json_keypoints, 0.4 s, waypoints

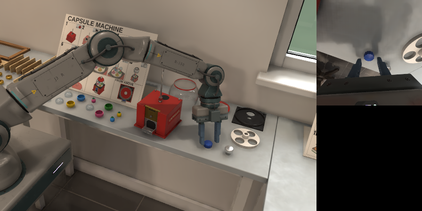R 585 413 30, 20 -28 -94, 81 59 0, 44. Base. Camera 667 -444 718, -25 79 -56, 93 35 7
{"arm": {"points": [561.2, 446.3, 142.7, 559.5, 394.3, 30.0, 611.0, 432.0, 29.9]}, "base": [0.0, 0.0, 0.000]}

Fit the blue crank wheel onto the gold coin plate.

{"arm": {"points": [561.1, 446.2, 133.6, 559.6, 394.5, 20.7, 611.1, 432.2, 20.8]}, "base": [0.1, 0.0, 0.000]}
